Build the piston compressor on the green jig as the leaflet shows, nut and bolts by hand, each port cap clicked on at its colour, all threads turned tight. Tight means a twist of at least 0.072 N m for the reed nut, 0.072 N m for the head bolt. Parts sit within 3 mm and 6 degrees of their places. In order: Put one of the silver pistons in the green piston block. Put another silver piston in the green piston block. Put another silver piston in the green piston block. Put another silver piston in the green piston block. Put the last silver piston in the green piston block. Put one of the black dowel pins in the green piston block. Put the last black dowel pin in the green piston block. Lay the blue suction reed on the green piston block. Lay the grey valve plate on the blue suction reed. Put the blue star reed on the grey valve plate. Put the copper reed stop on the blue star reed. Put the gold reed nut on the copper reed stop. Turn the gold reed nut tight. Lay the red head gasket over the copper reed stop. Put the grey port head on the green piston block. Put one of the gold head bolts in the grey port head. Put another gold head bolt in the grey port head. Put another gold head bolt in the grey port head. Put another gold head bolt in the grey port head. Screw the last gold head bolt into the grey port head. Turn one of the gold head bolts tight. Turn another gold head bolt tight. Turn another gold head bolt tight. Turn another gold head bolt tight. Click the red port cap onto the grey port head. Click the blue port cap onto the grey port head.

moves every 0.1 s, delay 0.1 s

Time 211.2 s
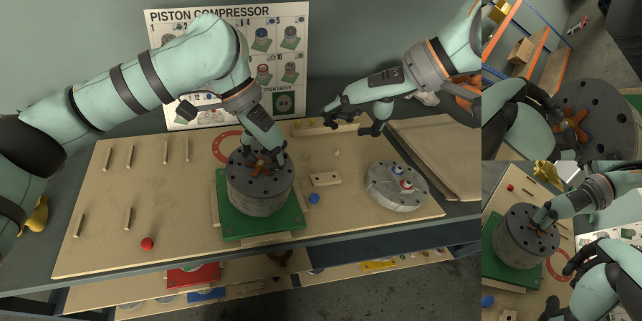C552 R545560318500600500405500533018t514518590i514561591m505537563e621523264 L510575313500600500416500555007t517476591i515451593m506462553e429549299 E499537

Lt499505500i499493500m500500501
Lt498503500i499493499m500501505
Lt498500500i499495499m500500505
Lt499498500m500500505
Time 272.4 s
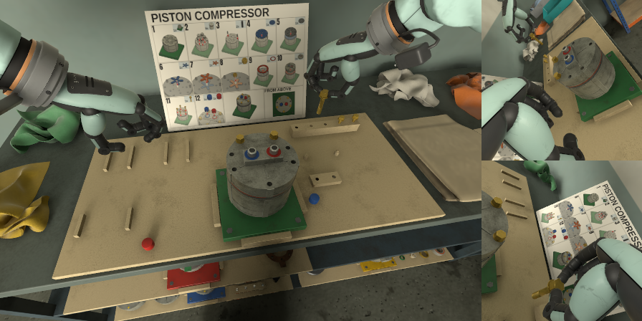C551 R536554334501600500421500561004t514526590i515547591m505538553e612520276 L463554306500600500411500455015t514480591i514442591m505463562e378526264 E499537

R470498456499480500500e495498504
R470499456499480500500e493497506
R469499456499480501500
R470499457499481501500
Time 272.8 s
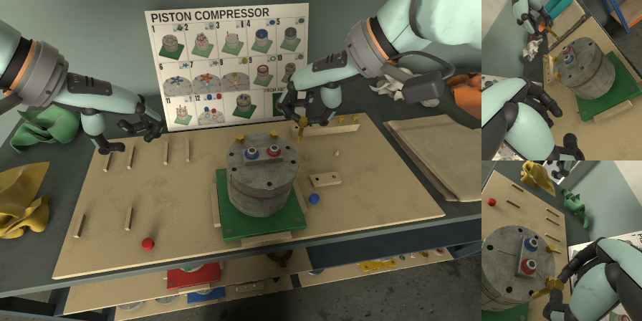C551 R523554315501600500406501535004t514526590i515547591m505538553e611519277 L463554306500600500411500455015t514480591i514442591m505463562e378526264 E499537

R473500461499482501500
R480507471499484500500
R488512483499487500500
R495509492499492501500t501506498i501494498
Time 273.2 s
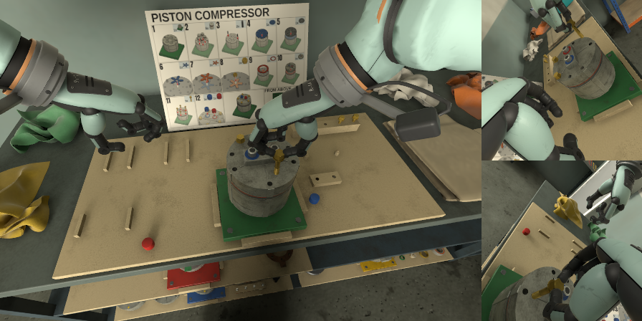C551 R512557301501600500400501508004t514526590i515547591m505538553e606521283 L463554306500600500411500455015t514480591i514442591m505463562e378526264 E499537

Rt501504499i501496499
hold
Ri501496498m500499501
Rm500499502
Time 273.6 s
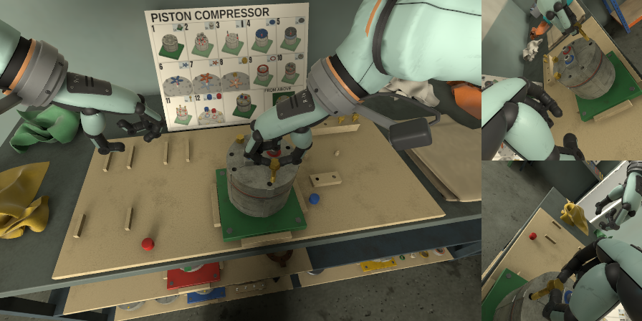C551 R512558300500600499400500505004t514526591i516547592m505538553e605522283 L463554306500600500411500455015t514480591i514442591m505463562e378526264 E499537

R500501499501500504500
R500502499502500507500
R501502499
R501502499
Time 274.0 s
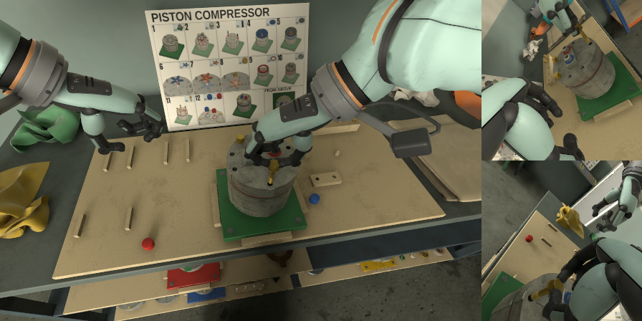C551 R512559300494600501400494505004t515526591i516547592m505537555e607524282 L463554306500600500411500455015t514480591i514442591m505463562e378526264 E499537

R500503499
R499504499
R500504499
R500504499
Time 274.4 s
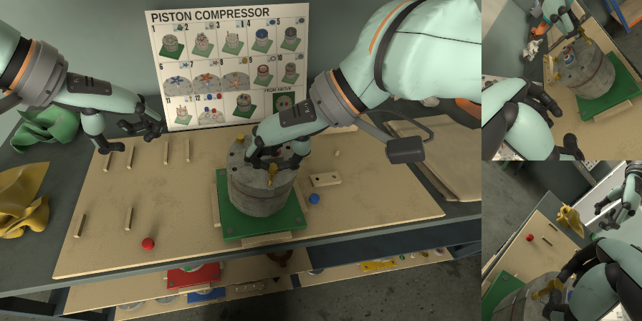C551 R512561300494600501400494505004t515526591i516547592m505537555e608525282 L463554306500600500411500455015t514480591i514442591m505463562e378526264 E499537

hold
R500500498
hold
hold
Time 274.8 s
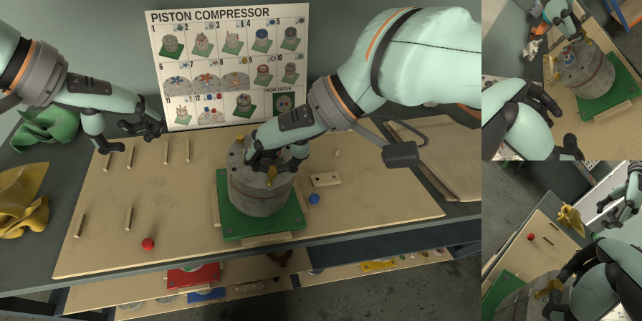C551 R511562300494600501400494505004t515526591i516547592m505537555e608526282 L463554306500600500411500455015t514480591i514442591m505463562e378526264 E499537

R501504499
R501510499
R500512499
R500510499
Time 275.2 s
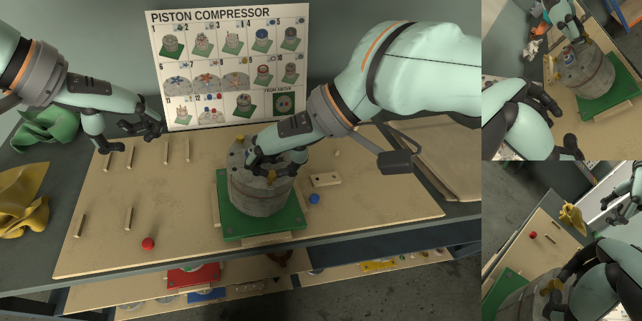C551 R511566300494600501400494505004t515526591i516547592m505537555e608528282 L463554306500600500411500455015t514480591i514442591m505463562e378526264 E499537

R501508499
R501506499t500503499i500497498
Rt500501500i500498499
Rt500499500i500501500
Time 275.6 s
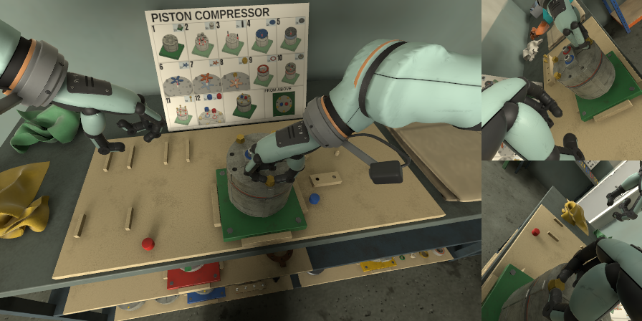C551 R512569300494600501400494505003t514526590i515548592m505537555e608530283 L463554306500600500411500455015t514480591i514442591m505463562e378526264 E499537

Rt500498500
Rt500497500i500502500
R500500499t500496500i500503500
Rt499494501i499508500m500500501
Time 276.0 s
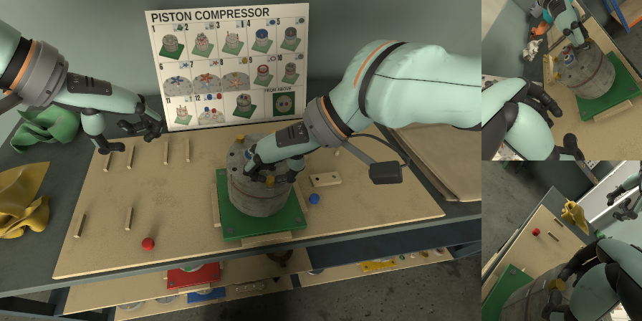C551 R512569300494600501400494505006t514524590i516549592m505537555e608530283 L463554306500600500411500455015t514480591i514442591m505463562e378526264 E499537

Rt500496500i499508500m500499504
Rt500499500i499505500m500500505
Rt500502500m500500505
hold
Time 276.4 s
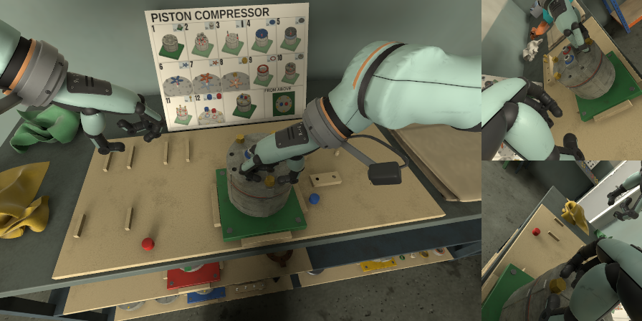C551 R512569300494600501400494505014t514520590i515557592m505537559e608530283 L463554306500600500411500455015t514480591i514442591m505463562e378526264 E499537

Rt500501500m500500502
R500496499
R500485499500502501500m500500501
R503476501500505500500
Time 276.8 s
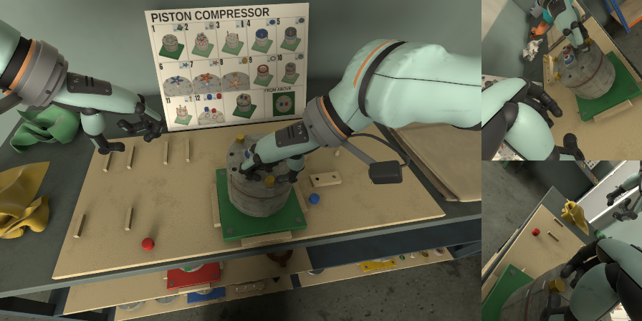C551 R511568300494600501400494506012t514522591i514557592m505537562e608529283 L463554306500600500411500455015t514480591i514442591m505463562e378526264 E499537

R514480514500510499500
R524489528500515499500
R531495535500518500500e513495485
R533498537500518499500
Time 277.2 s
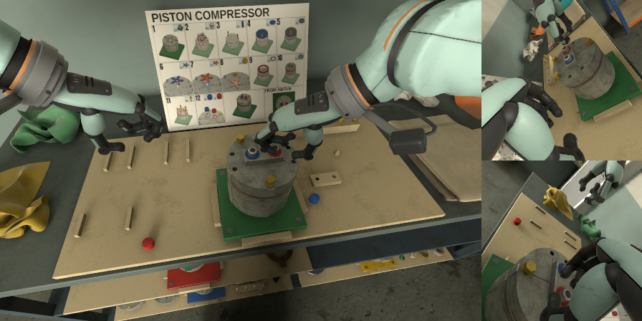C551 R521561311494600502404494527012t514522591i514557592m505537562e613524277 L463554306500600500411500455015t514480591i514442591m505463562e378526264 E499537

R532499538500518499500
R532499537500518499500
R532499537500518499500
R532499537500518499500
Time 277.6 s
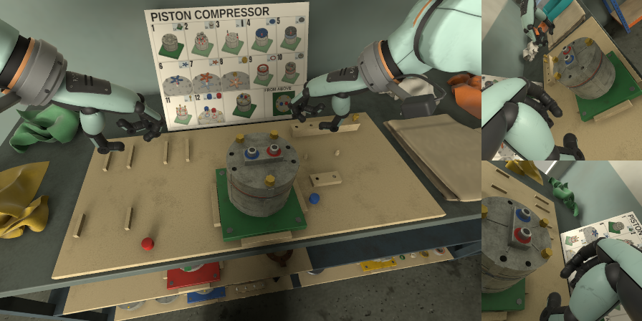C552 R534561326496600502413495549012t514522591i514557592m505537562e616524273 L463554306500600500411500455015t514480591i514442591m505463562e378526264 E499537

R532499537500518499500
R532501538500519498500
R531506537500519498500
R530512535501519499500
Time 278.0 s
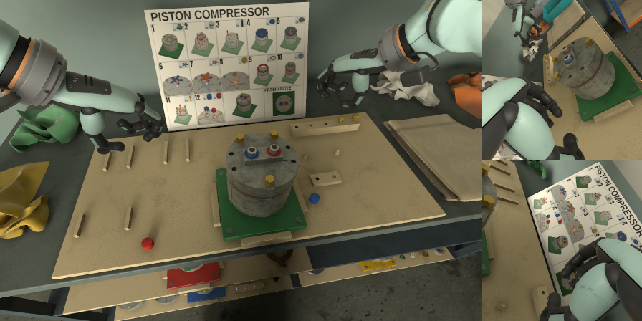C552 R548562343498600501430498572012t514522591i514557592m505537562e616524273 L463554306500600500411500455015t514480591i514442591m505463562e378526264 E499537

R527521533501519499500
R525528530500519499500e494508509
R523532527500519499500
R521534525500518499500
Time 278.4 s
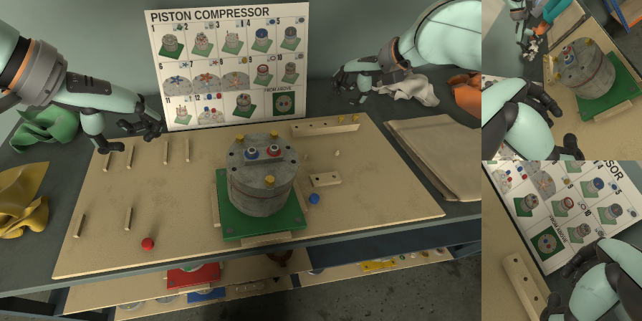C552 R560573358499600501454499589012t514522591i514557592m505537562e614528276 L463554306500600500411500455015t514480591i514442591m505463562e378526264 E499537

R520536524500518499500
R519534523500517499500
R515527518500513499500
R510519513501510499500
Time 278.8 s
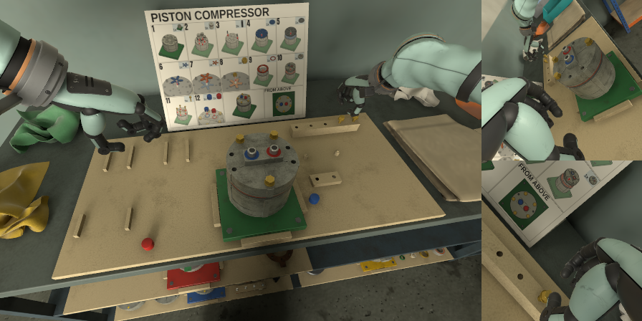C552 R570588368499600499478501598012t514522591i514557592m505537562e611534280 L463554306500600500411500455015t514480591i514442591m505463562e378526264 E499537

R505510506
hold
hold
hold
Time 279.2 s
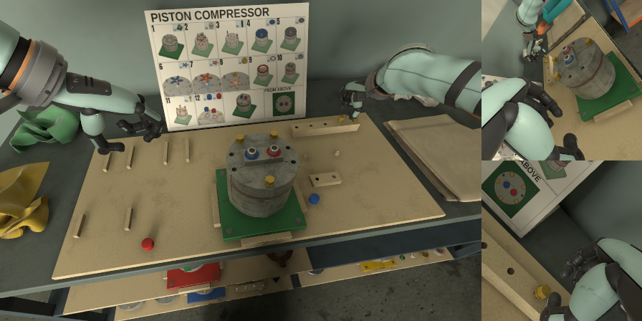C552 R572592371500600500485500599012t514522591i514557592m505537562e609536282 L463554306500600500411500455015t514480591i514442591m505463562e378526264 E499537

hold
hold
R499498499
R498498499
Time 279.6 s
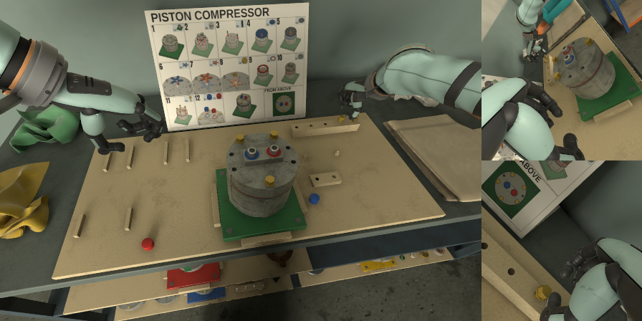C552 R572592371500600500484500599012t514522591i514557592m505537562e609536283 L463554306500600500411500455015t514480591i514442591m505463562e378526264 E499537

hold
hold
hold
R501504499500501500500
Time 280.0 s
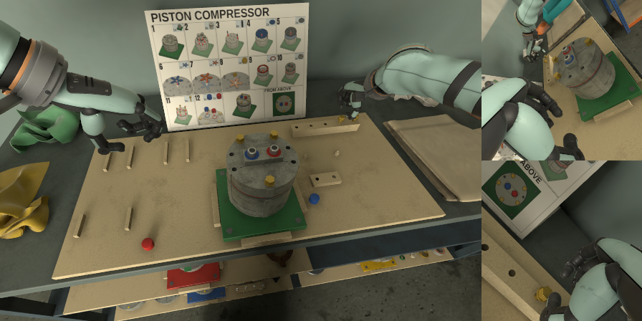C552 R571592371500600500484500599012t514522591i514557592m505537562e609536283 L463554306500600500411500455015t514480591i514442591m505463562e378526264 E499537

R502510498
R501511498500501500500
R500509499
R500505499
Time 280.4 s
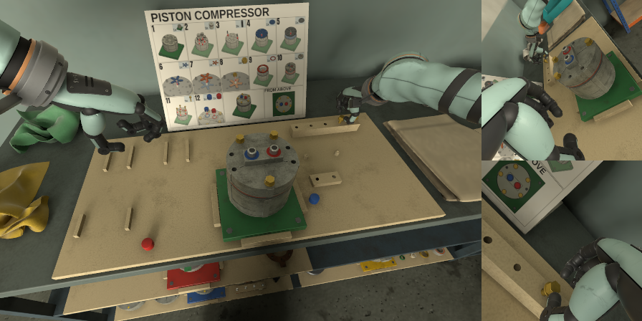C552 R572597371500600500486500599012t514522591i514557592m505537562e609538283 L463554306500600500411500455015t514480591i514442591m505463562e378526264 E499537

hold
hold
Rt500503500i500497500
Rt500505500i500495500
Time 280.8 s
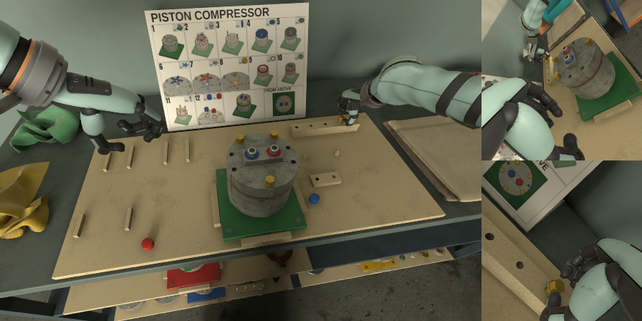C552 R572598371500600500486500599012t514522591i514557592m505537562e609539283 L463554306500600500411500455015t514480591i514442591m505463562e378526264 E499537

Ri501495500
Ri501495500
Rt500497500i500495500
Ri500495500
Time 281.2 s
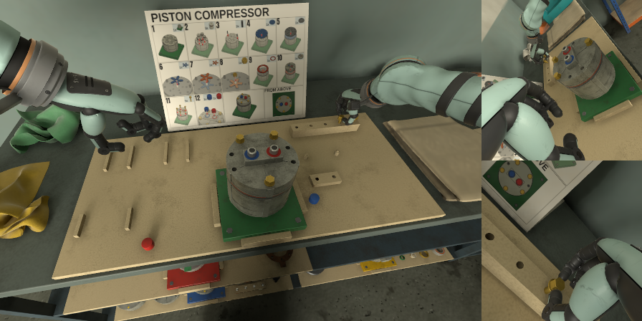C551 R572598371500600500486500599006t514525591i515551592m505537562e609539283 L463554306500600500411500455015t514480591i514442591m505463562e378526264 E499537

R500499499i500495500
Ri501495500
Ri500499500
Rt501503499i501497498
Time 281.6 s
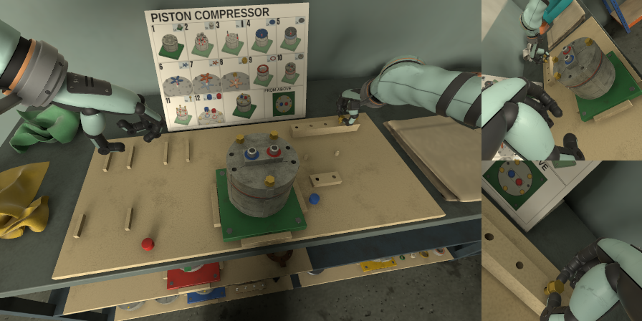C552 R572598371500600500486500599007t514522591i516547593m505537562e609539283 L463554306500600500411500455015t514480591i514442591m505463562e378526264 E499537

Rt501505498i501496497m500500498
Rt501505498m500500497
Rt500505498i501494497
Ri501492496m500500497
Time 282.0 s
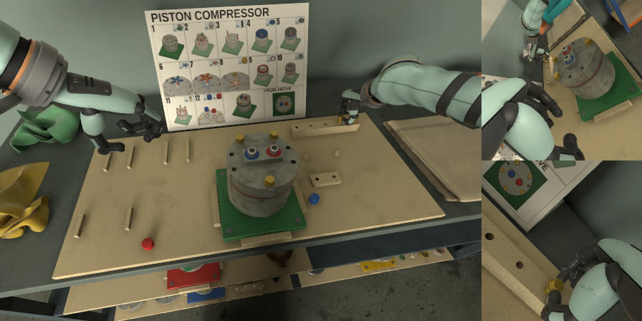C551 R572598371500600500486500599006t515524591i516548593m505537560e609539283 L463554306500600500411500455015t514480591i514442591m505463562e378526264 E499537

Rt500505497
R500498499i501491495m500500497
R500496499
R500493499
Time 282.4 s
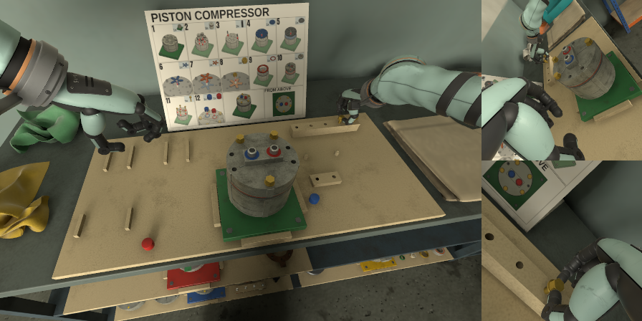C552 R572598371500600500486500599005t515525591i515548593m505537557e609539283 L463554306500600500411500455015t514480591i514442591m505463562e378526264 E499537

R500489499t500506497m500500498
R500486498
R500482498
R499478498m500501498
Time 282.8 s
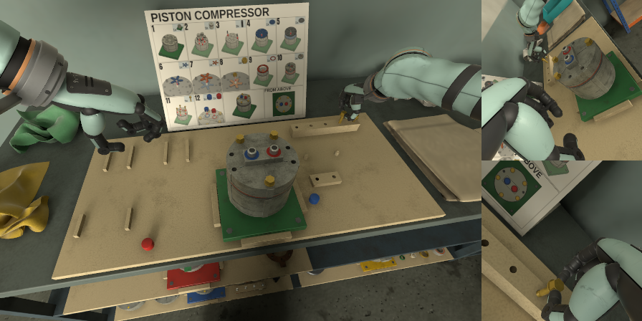C552 R572593371500600500486500599005t515525591i515548593m505537555e609537283 L463554306500600500411500455015t514480591i514442591m505463562e378526264 E499537

R496474495500499500500
R493470489500497500500
R487463483500495500500e503481494
R483458477500494500500
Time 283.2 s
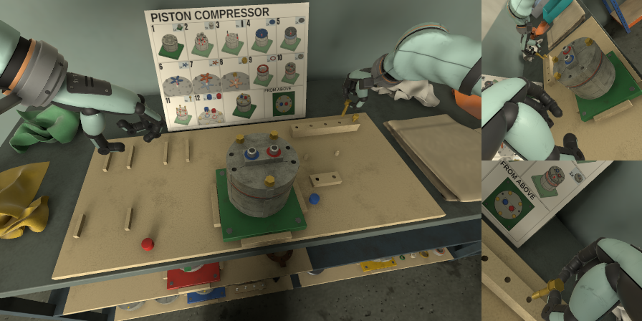C552 R570581368500600500483500598006t515525591i515548593m505538553e610532281 L463554306500600500411500455015t514480591i514442591m505463562e378526264 E499537

R481455474499494500500
R479456474499493500500
R477460471499492501500
R474466467499492501500
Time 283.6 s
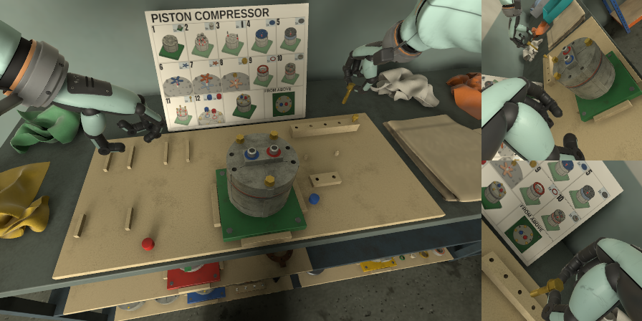C551 R561563357500600501473500596006t515525591i515548593m505538553e613523276 L463554306500600500411500455015t514480591i514442591m505463562e378526264 E499537

R471475462500493500500
R468485459499493500500
R466492457499493500500
R466497457499493500500
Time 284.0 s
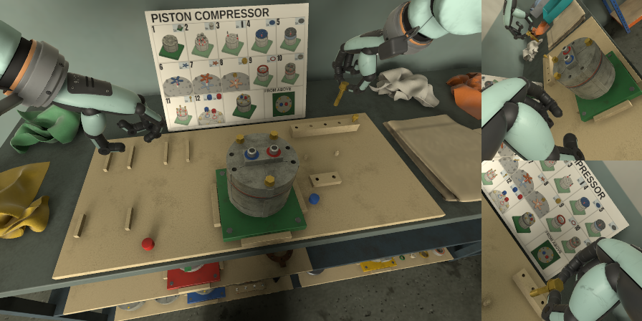C551 R548554341500600501463500593006t515525591i515548593m505538553e614518272 L463554306500600500411500455015t514480591i514442591m505463562e378526264 E499537

R466498457499493500500
R466499457499493501500e494490502
R467499457499493501500
R469500459499493500500
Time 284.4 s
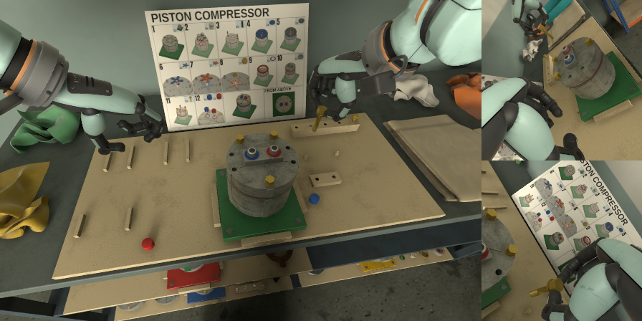C551 R533554322500600501453499588006t515525591i515548593m505538553e613514272 L463554306500600500411500455015t514480591i514442591m505463562e378526264 E499537

R477507470499494500500
R487512483499495501500
R494509492
hold
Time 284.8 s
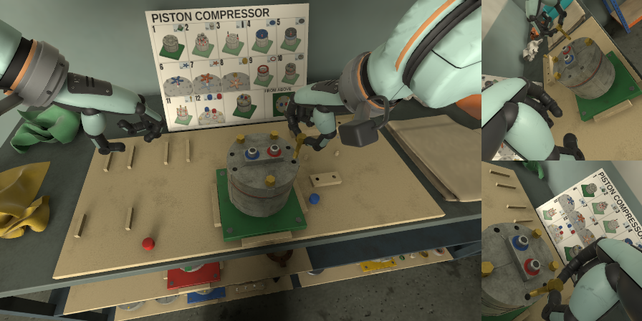C551 R524557312500600500446500584006t515525591i515548593m505538553e610512275 L463554306500600500411500455015t514480591i514442591m505463562e378526264 E499537

hold
hold
hold
hold
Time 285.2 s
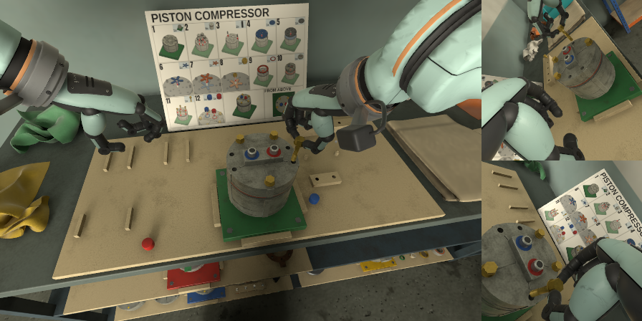C551 R524558311500600500446500584006t515525591i515548593m505538553e610512275 L463554306500600500411500455015t514480591i514442591m505463562e378526264 E499537

R501499499
R502499499
Rt499506497
hold
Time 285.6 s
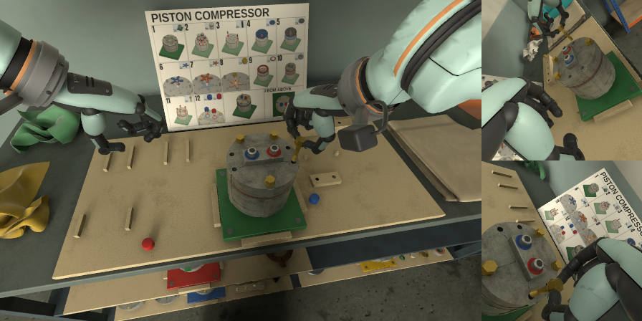C551 R524558311500600500446500584006t514525591i515548593m505538553e610513275 L463554306500600500411500455015t514480591i514442591m505463562e378526264 E499537

hold
R500501500502500497500
R499503501504500495500
R499502500503500496500
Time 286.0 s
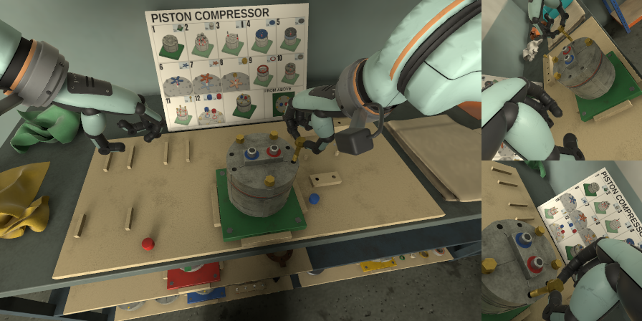C551 R524559312503600502446500584006t514525591i515548593m505538553e609512275 L463554306500600500411500455015t514480591i514442591m505463562e378526264 E499537

R500501499
R500502498
R500504498
R501505499
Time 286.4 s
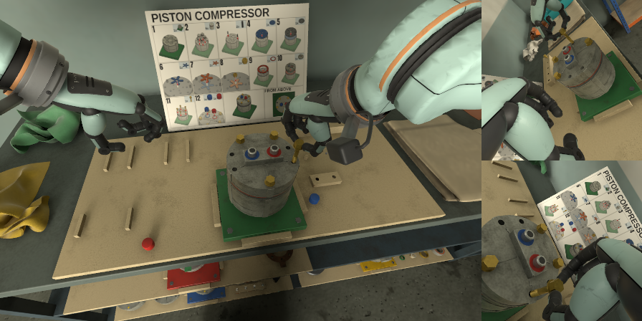C551 R524561312505600504446500584006t514525591i515548593m505538553e608513277 L463554306500600500411500455015t514480591i514442591m505463562e378526264 E499537

R501505499
R500502499
hold
hold
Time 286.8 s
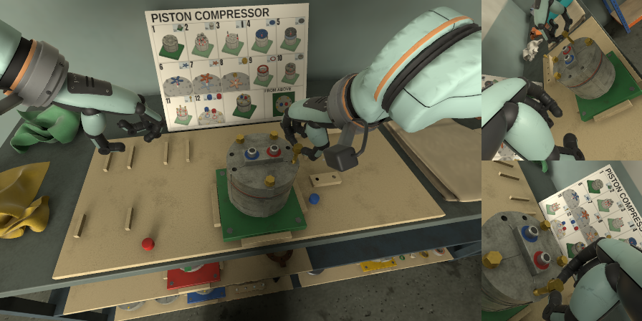C551 R524562312505600503446500584006t514525591i515548593m505538553e608514277 L463554306500600500411500455015t514480591i514442591m505463562e378526264 E499537

R500504499
R500510499
R500512499
R501511499
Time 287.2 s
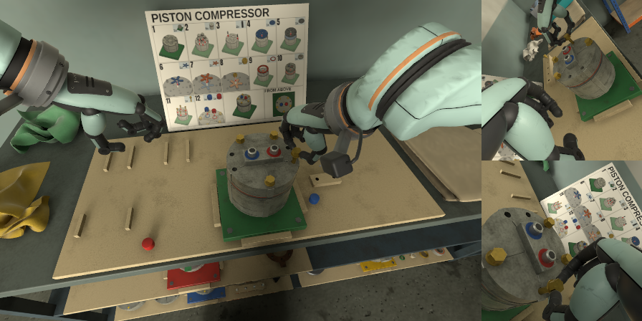C551 R524566312505600503446500584006t514525591i515548593m505538553e608516278 L463554306500600500411500455015t514480591i514442591m505463562e378526264 E499537

R501508498
R500505498t500504497i502493496
R500502499t500501499i500498499
Rt501498501i500501500
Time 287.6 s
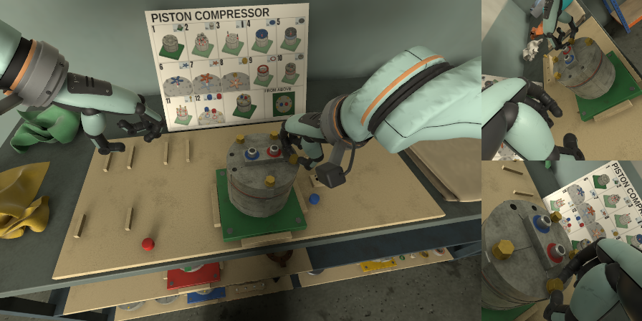C551 R524569312505600504446500584004t513526590i516547592m505538553e608517278 L463554306500600500411500455015t514480591i514442591m505463562e378526264 E499537

Rt500497501i499503500
Rt500496501i499504500
Rt500495501i499504500
Rt500492501i499508500m500499502
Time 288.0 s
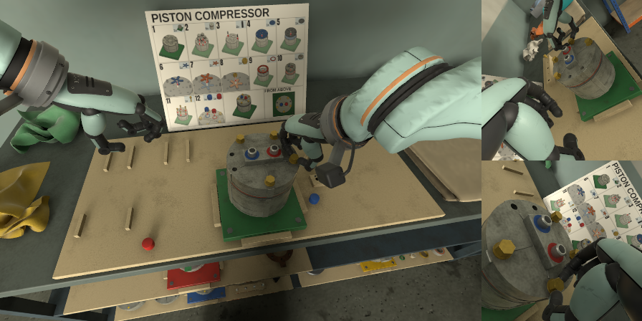C551 R524569312505600504446500584007t513524590i515550592m505538553e608517279 L463554306500600500411500455015t514480591i514442591m505463562e378526264 E499537

Rt500495501m500500505
Rt501500500m500500505
Rt501503499i500501499m500500505
Rm500500504
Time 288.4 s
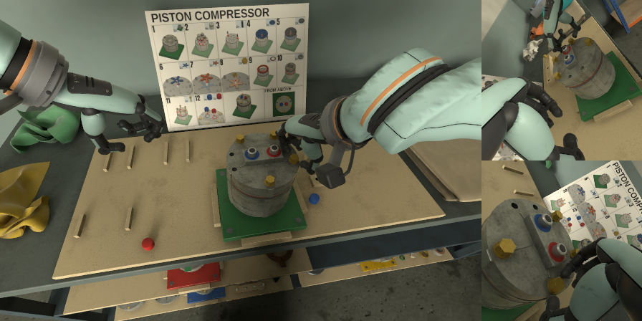C551 R524570312505600504446500584015t514520591i514557592m505537558e608517279 L463554306500600500411500455015t514480591i514442591m505463562e378526264 E499537

Rm500499504
R501497499t500501500
R505492503
R510488510500502501500
